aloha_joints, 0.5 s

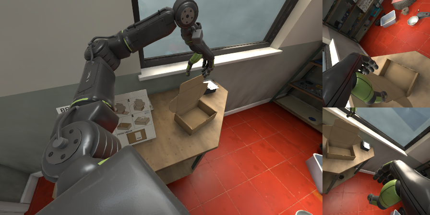R joints 90 64 -54 116 96 -77 14, 436 -199 426, 13 11 -98, 74 65 17, 37, tips 15 21 124, 21 73 125, 4 73 125, -12 74 122, -28 76 109. L joints 105 59 -79 98 95 -81 0, 499 270 387, -1 14 -99, -78 62 9, 60, tips 15 -9 124, 21 -84 125, 4 -84 125, -13 -85 122, -27 -87 109. Torso joints 449. Base. Head 46 46. Camera 79 58 639, 48 50 -72, 72 -70 0
[1.834, 1.038, -1.379, 1.706, 1.662, -1.414, -0.001, 0.62, 0.015, -0.009, 0.124, 0.021, -0.084, 0.125, 0.004, -0.084, 0.125, -0.013, -0.085, 0.122, -0.027, -0.087, 0.109, 1.577, 1.115, -0.938, 2.030, 1.673, -1.339, 0.249, 0.39, 0.015, 0.021, 0.124, 0.021, 0.073, 0.125, 0.004, 0.073, 0.125, -0.012, 0.074, 0.122, -0.028, 0.076, 0.109, 0.449, 0.000, 0.000, 0.000, 0.800, 0.800]

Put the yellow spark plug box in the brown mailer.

[2.205, 1.275, -1.848, 1.471, 1.698, -1.393, 0.016, 0.63, 0.015, -0.009, 0.124, 0.021, -0.084, 0.125, 0.004, -0.084, 0.125, -0.013, -0.085, 0.122, -0.027, -0.086, 0.109, 1.577, 1.114, -0.938, 2.028, 1.673, -1.340, 0.248, 0.39, 0.015, 0.021, 0.124, 0.021, 0.073, 0.125, 0.004, 0.073, 0.125, -0.012, 0.074, 0.122, -0.028, 0.076, 0.109, 0.448, 0.000, 0.000, 0.000, 0.800, 0.800]
